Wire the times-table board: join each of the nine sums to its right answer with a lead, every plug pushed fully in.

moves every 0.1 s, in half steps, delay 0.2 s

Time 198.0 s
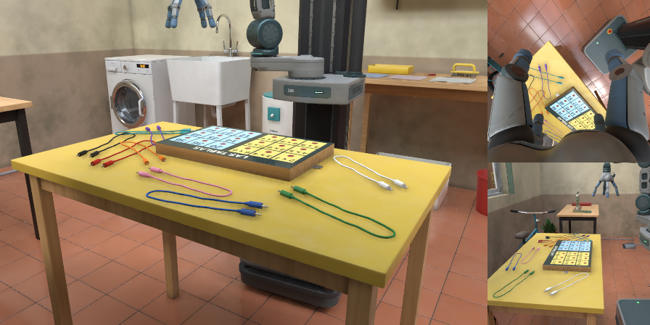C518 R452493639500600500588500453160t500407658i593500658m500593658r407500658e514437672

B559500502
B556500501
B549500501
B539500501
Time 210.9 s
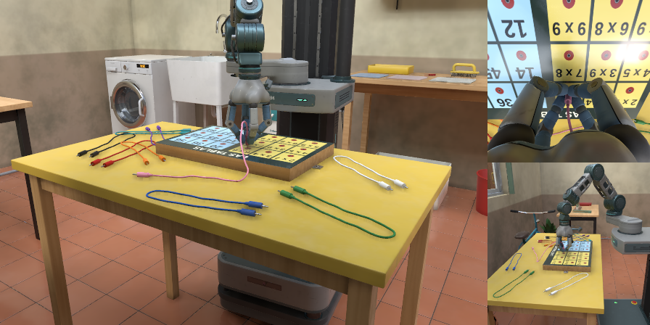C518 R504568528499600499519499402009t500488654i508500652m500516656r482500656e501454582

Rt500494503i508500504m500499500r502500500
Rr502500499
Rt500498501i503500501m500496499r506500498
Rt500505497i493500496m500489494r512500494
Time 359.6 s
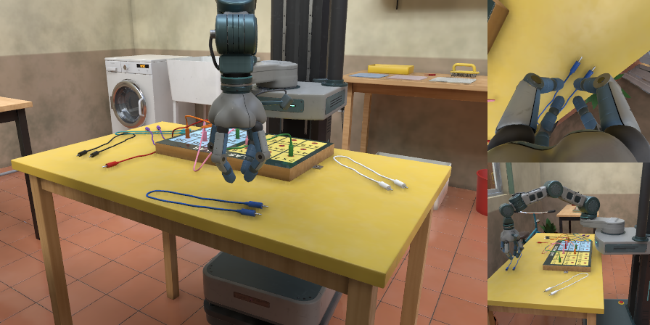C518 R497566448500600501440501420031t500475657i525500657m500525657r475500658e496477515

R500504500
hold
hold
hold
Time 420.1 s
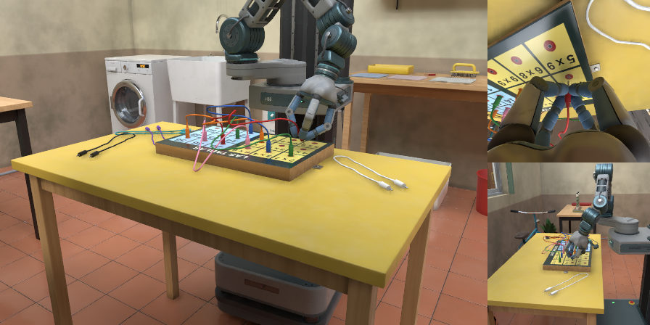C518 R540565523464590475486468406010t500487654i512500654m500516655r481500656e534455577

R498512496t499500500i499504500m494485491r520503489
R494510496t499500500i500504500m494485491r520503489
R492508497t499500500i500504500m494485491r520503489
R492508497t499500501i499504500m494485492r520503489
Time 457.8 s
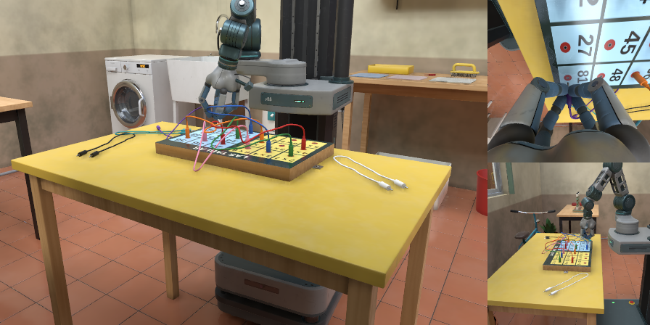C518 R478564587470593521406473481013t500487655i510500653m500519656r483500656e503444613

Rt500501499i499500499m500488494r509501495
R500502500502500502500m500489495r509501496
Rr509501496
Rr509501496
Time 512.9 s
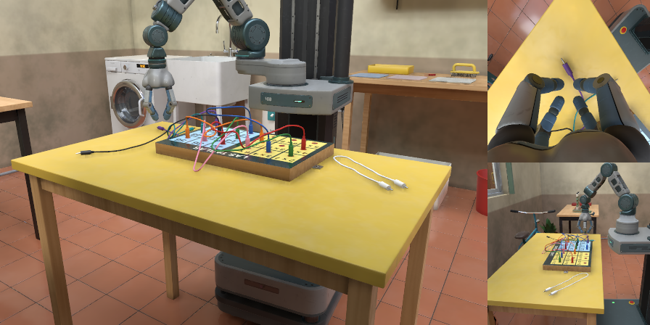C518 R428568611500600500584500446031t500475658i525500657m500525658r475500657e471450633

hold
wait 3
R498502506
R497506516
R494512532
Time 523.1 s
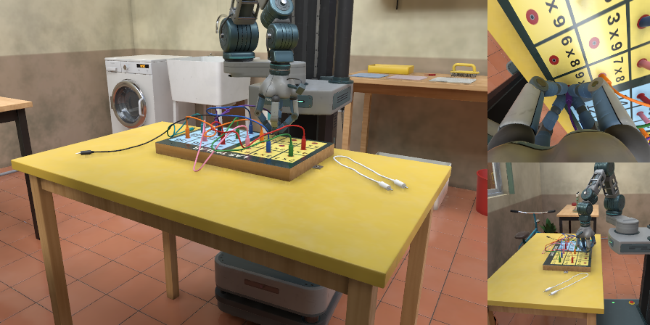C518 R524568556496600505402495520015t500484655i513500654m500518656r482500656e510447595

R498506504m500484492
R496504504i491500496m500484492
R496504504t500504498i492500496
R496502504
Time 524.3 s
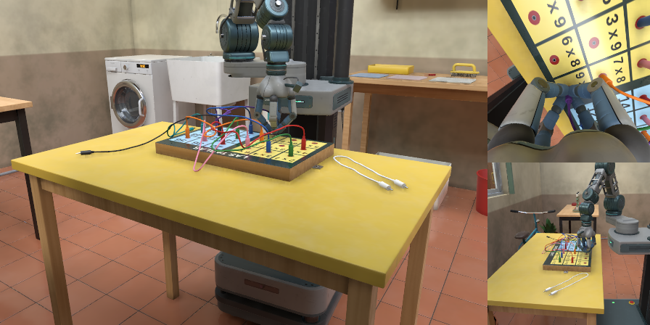C518 R523569556500600500402500520008t500489654i509500653m500516656r484500656e508446597

R500500500t500512493i481500488m500474484r526500484
Rt500519487i472500478m500464473r536500474
R502502500t500519487i471500477m500464472r536500473
R502504500m500464472r536500472
R502508498
R500514498
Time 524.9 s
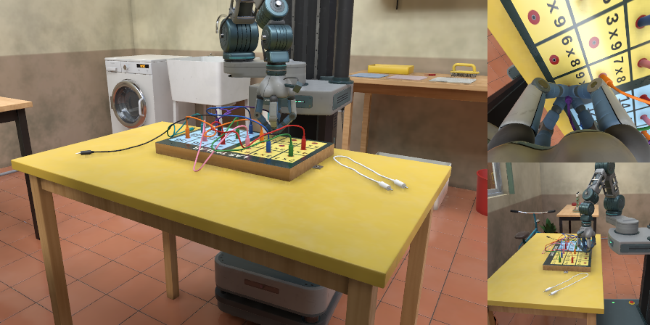C518 R523569556499600500402499520005t500490653i508500652m500515655r485500655e508446597

R500518500
R500522500r536500473
R500524500
R500524500
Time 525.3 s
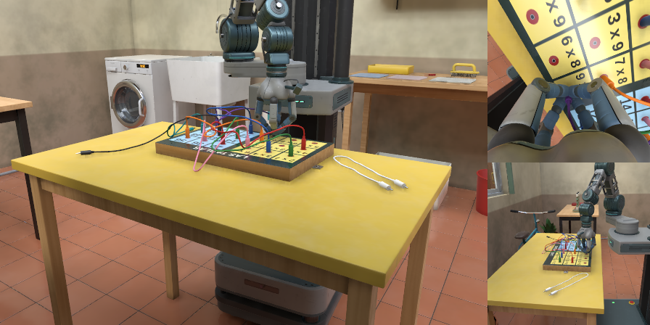C518 R523570556499600500402499520005t500490653i508500652m500515655r485500655e509447596

R500528500
R500530500
Rm500465473
hold
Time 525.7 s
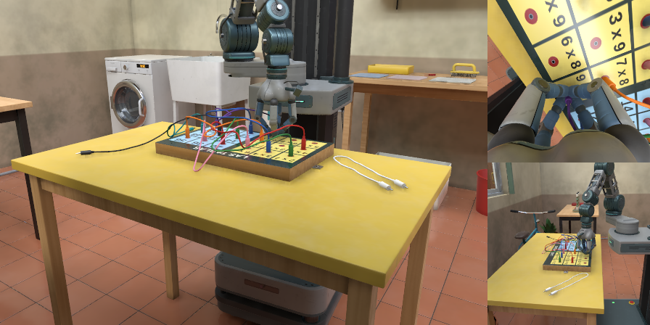C518 R523571556499600500402499520005t500491653i508500652m500514655r485500655e509447594

R500524500
R500516502
R500508502
R500504502
R500504500
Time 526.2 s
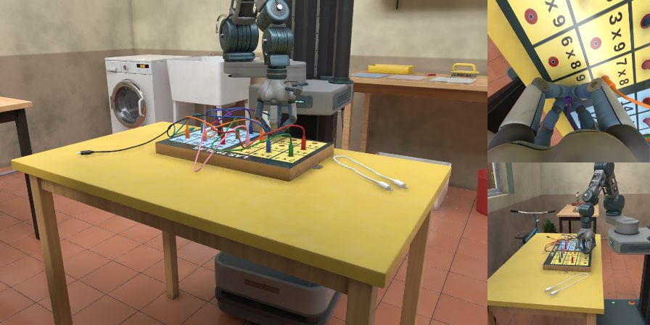C518 R524571556499600500402499520005t500491653i508500652m500514655r485500655e509447595

R500504500
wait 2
R500500500
R500496500
R500496500
R500496500
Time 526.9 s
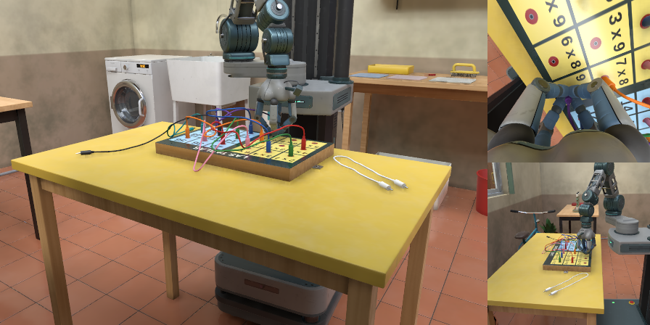C518 R523571556499600500402499520005t500490653i508500652m500515655r485500655e509447595

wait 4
R500494500
hold
hold
Rt500515490i475500481m500468477r533500476
Rt500504497i490500493m500483489r518500489
Rt500489503i509500503m500503500r498500499
R500496500t500485505i517500505m500510502r490500502
Rm500511502r489500502
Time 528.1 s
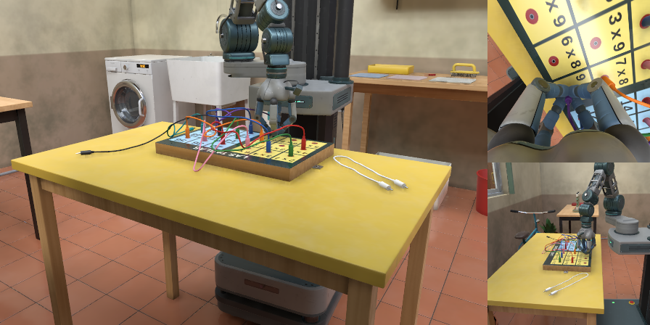C518 R523571556500600500402500520007t500489653i509500652m500515655r484500655e509447595

R500498500m500511502r490500502
R500496500m500504501r496500501
R500492500t500499500r500500501
R500484500r502500500
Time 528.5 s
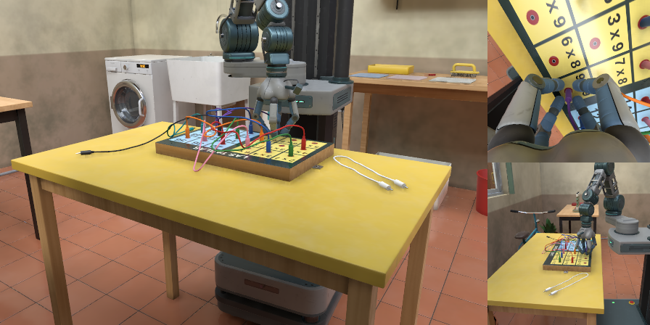C518 R523570556500600500402500520031t500476658i524500657m500525657r474500657e509446596

R500476500m500499500
R500474502
R500474500
R500454500
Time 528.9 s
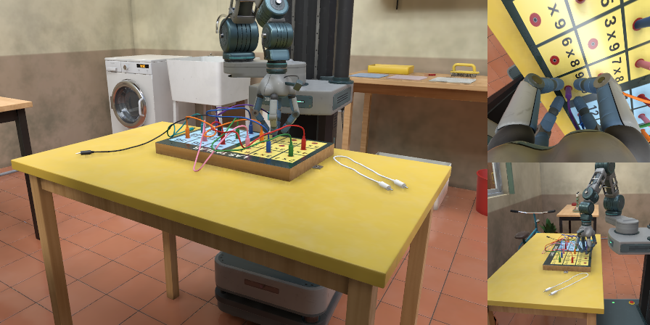C518 R523566556500600500402500520032t500475658i525500657m500526657r474500658e507444599

R496430502500498500500
R483416511500490500500
R465418522500480500500
R437438542502466500500
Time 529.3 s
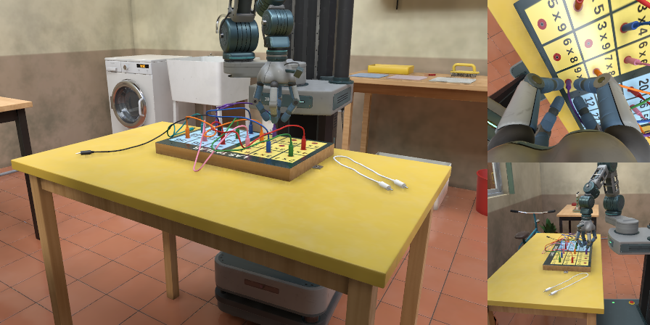C518 R523557556500600500402500519032t500475658i525500657m500526657r474500658e505441605

R412464560502452500500
R399486571502444502500
R393496573502440502500
R391500574502440502500e513498571
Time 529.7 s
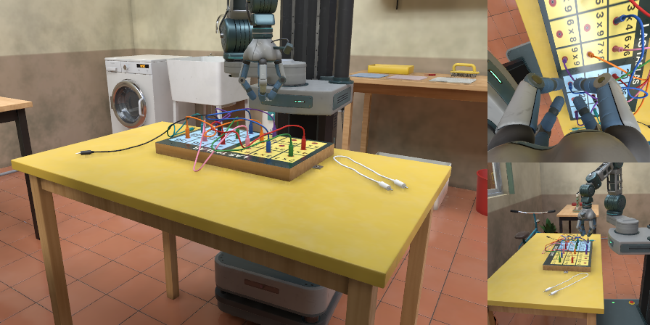C518 R508543566500600499400500490032t500475658i525500657m500526657r474500658e497437628

R389502576500440502500e524500559
R391504578500440502500e519500543
R389512574502440502500
R387532572502440502500
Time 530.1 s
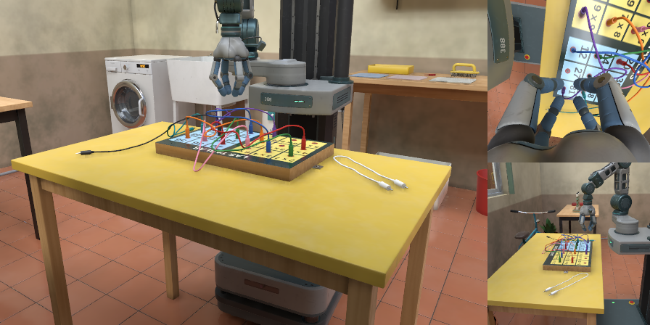C518 R485543582500600499414500449032t500475658i525500657m500526657r474500658e501437641

R387552574500440502500
R389570574500440502500
R392580569500444502500
R413580554500456502500
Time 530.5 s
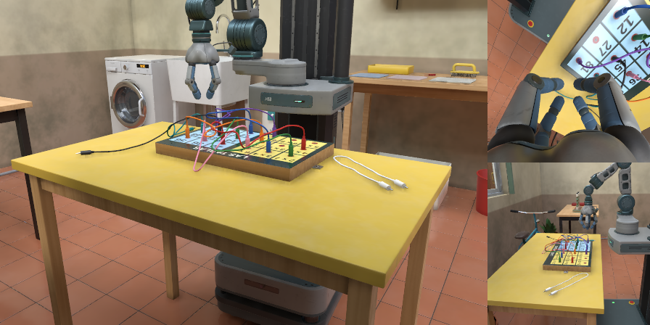C518 R465549596500600499440500420032t500475658i525500657m500526657r474500658e498438640

R440570538500470502500e435534480
R471546518502484504500e465526488
R490524505e487514493
R498510498500498502500e494504494
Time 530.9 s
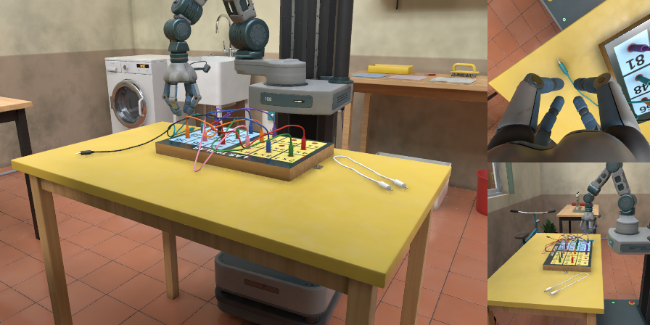C518 R446565608501600499469500405032t500475658i525500657m500526657r474500658e482443634

hold
R500502498
hold
hold
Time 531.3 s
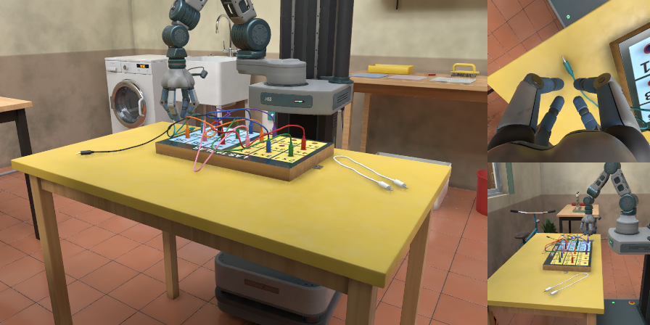C518 R445569608500600500472500404032t500475658i525500657m500526657r474500658e480445633

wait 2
R500500500
hold
R500502500
R500504500
hold
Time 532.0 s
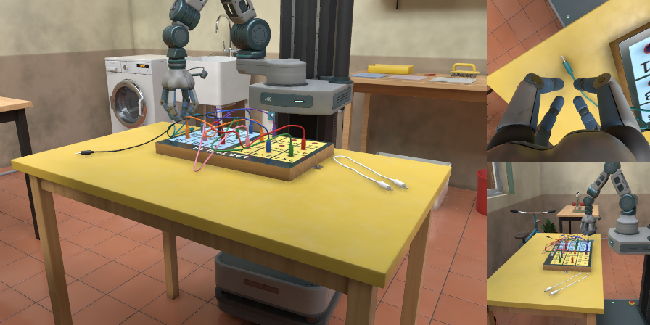C518 R445569608500600500471500404032t500475658i525500657m500526657r474500658e480445632

hold
hold
R506502504
R515506509500502500500
R531512516
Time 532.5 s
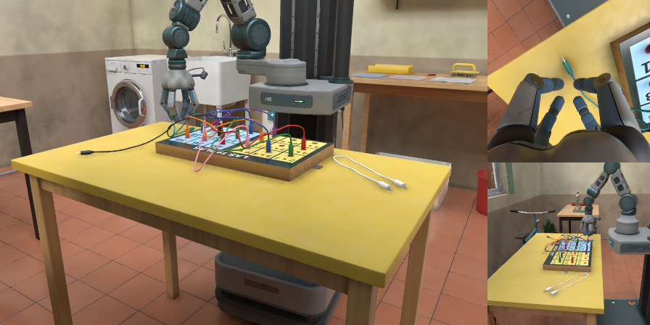C518 R445569608500600500472500404032t500475658i525500657m500526657r474500658e480445632

R541518519500502500500
R537524518500502500500
R525530512
R510526505e494514496
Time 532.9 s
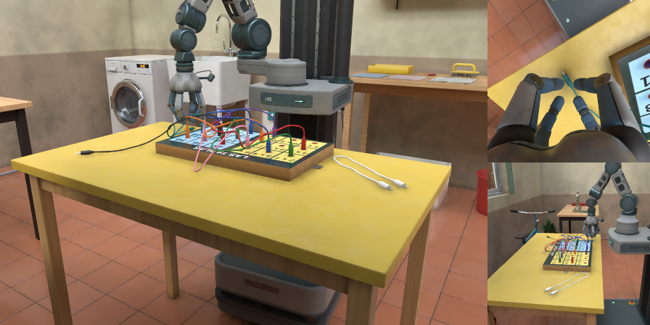C518 R452572612500600500470500405032t500475658i525500657m500526657r474500658e482445633

R504520502e496514498
R500512500
R500512500
R500512500
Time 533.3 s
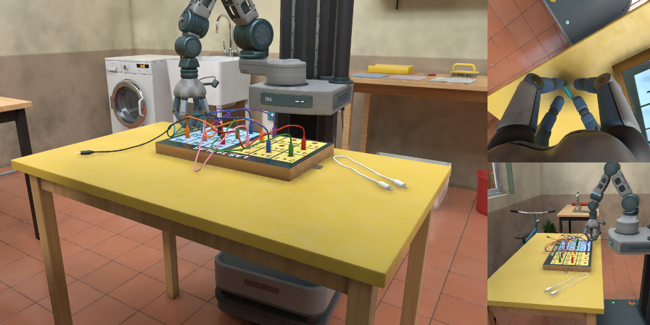C518 R454577613500600500470500405032t500475658i525500657m500526657r474500658e480447632

R500510500t500505500i495500500m500495500r505500500
Ri491500500
Rt500505500i496500500m500495500r505500500
R500500500t500505500i496500500m500495500r505500500
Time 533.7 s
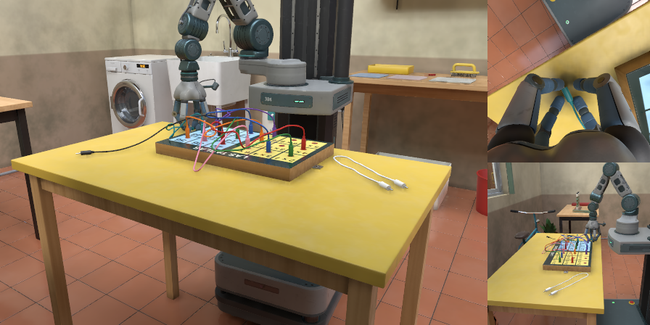C518 R454579613500600500470500405026t500478658i522500657m500523658r478500658e479449631

Rt500502499i498500499m500497499r503500499
R500498500t500506497i491500496m500490495r510500495
R500496500t500509494i485500492m500484491r516500491
R500492500t500506497i490500495m500488494r512500494
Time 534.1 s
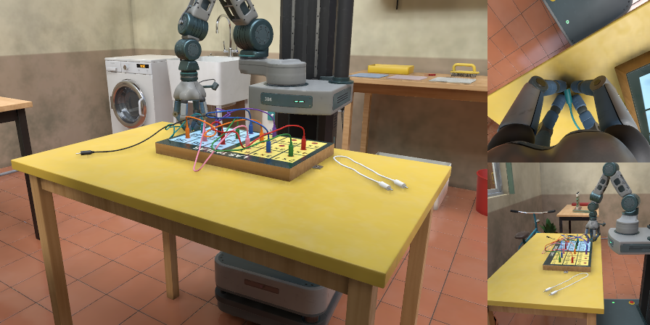C518 R454579613500600500470500405021t500481657i518500657m500521658r480500658e479449631

R500488500i495500498m500490495
R500484500t500501500i499500500m500490495r511500494
R502482500t500501499i498500499r510500495
R500480500i498500499
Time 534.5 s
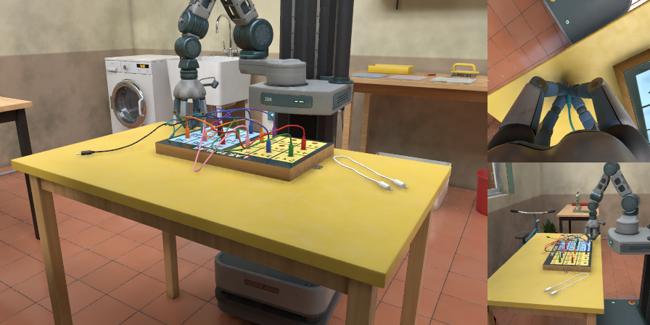C518 R454577613500600500470500405013t500486654i509500653m500518656r482500656e480448632

R500480500
hold
R500496500t500501500
hold
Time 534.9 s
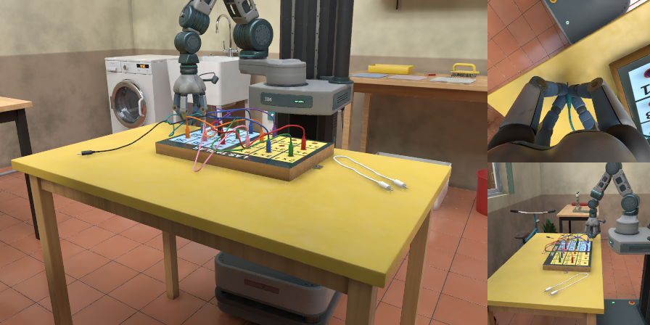C518 R454573613500600500470500405013t500486654i509500653m500518656r482500656e483446634

Rt500502500i497500499m500490495r511500495
Rt500502499
R500496500
R500488500
R502472498
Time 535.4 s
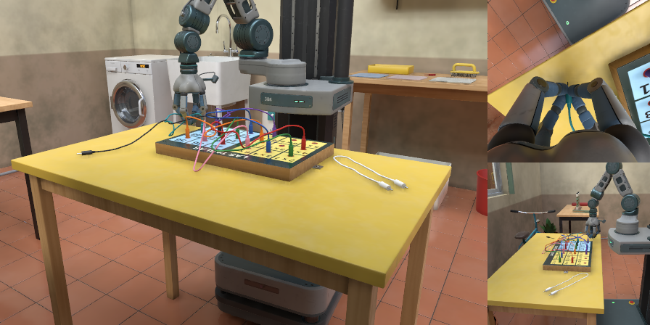C518 R454573613500600500470500405012t500487654i509500653m500518656r482500656e483445634

R504452494502502502500
R507428483502508504500
R512412475502516506500t500502499i497500498m500489495r512500494
R522406464504522506500t500503499i495500497m500487494r514500493
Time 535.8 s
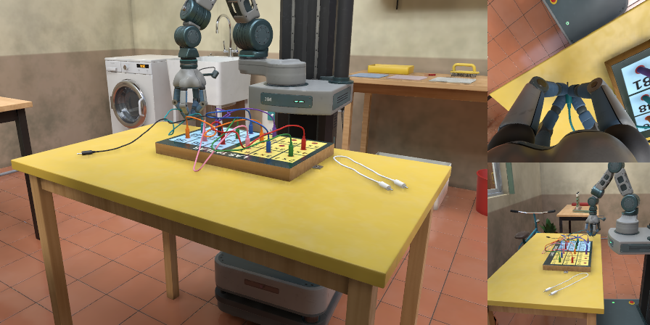C518 R454567612499600500469500405012t500487654i509500653m500518656r482500656e487443637

R529410452507524508500t500504498i493500496m500485493r516500492
R544428433505526510500
R557450420505530512500i494500496m500486492
R566474413505532512500
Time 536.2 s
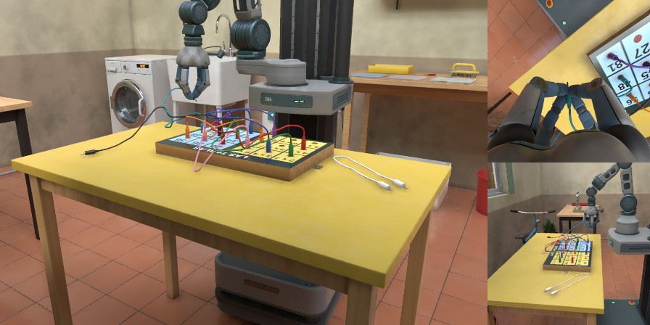C518 R458548605494600504456501410011t500487654i509500652m500517656r482500656e500438643

R572490411505534514500e488502447
R580498414503534514500e493504432
R585502420503536516500m500486493e499506424
R585504424501536516500
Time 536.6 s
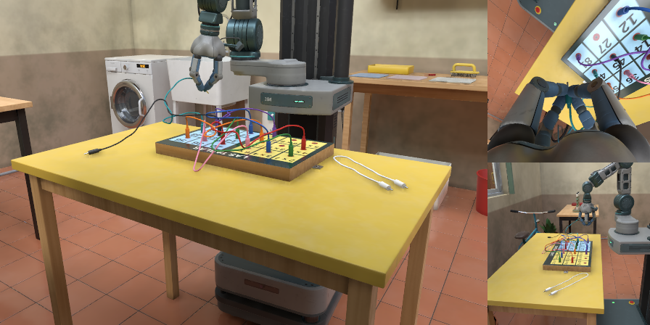C518 R471541588486599509437498422011t500487654i509500652m500517656r482500656e500437638

R587508426501534516500
R592508432499532516500e513508403
R594508436499532516500e523510400
R594508438497532516500e534514404
